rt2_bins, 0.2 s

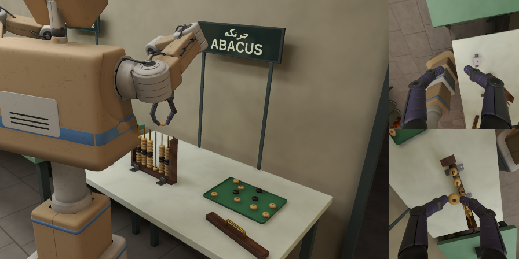R 435 -119 253, 0 -1 -100, -73 68 -1, 21, tips 0 -19 146, 0 18 146. L 359 330 283, 0 0 -100, 89 -45 0, 39, tips 0 28 146, 0 -28 147. Base. Camera -742 -668 712, 88 31 -35, 34 -94 4

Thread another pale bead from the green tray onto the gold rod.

0 127 144 120 128 128 128 241 128 128 128 128 128 128 128 128 128 128 128 128 176 128 128 128 128 128 128 128 128 128
